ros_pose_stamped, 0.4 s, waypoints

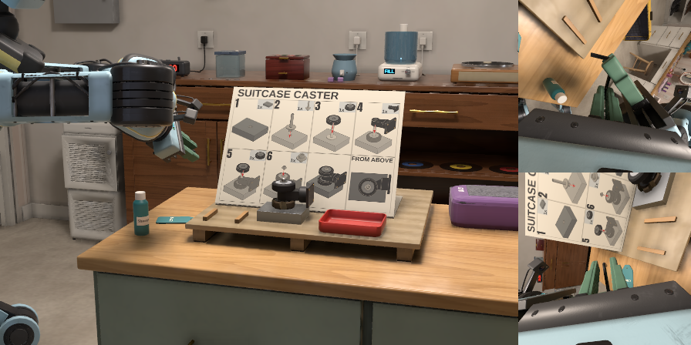R 529 -1 851, 64 54 -55, 0 -71 -70, 20. L 480 3 855, 0 -71 -70, -1 -70 71, 4. Base. Camera 248 -1509 1154, 27 94 -23, 96 -28 -1
right_pose: {position: {x: 0.5291, y: -0.0012, z: 0.8507}, orientation: {x: -0.870, y: 0.128, z: -0.316, w: 0.357}}
right_gripper: {position: 0.0201}
left_pose: {position: {x: 0.4805, y: 0.0031, z: 0.8551}, orientation: {x: 0.923, y: -0.002, z: 0.002, w: 0.385}}
left_gripper: {position: 0.0044}
base: {forward: 0.0000, left: 0.0000, turn_left: 0.000}

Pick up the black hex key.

right_pose: {position: {x: 0.5287, y: 0.0029, z: 0.8468}, orientation: {x: -0.868, y: 0.134, z: -0.314, w: 0.361}}
left_pose: {position: {x: 0.4806, y: 0.0027, z: 0.8550}, orientation: {x: 0.923, y: -0.003, z: 0.003, w: 0.385}}
left_gripper: {position: 0.0000}
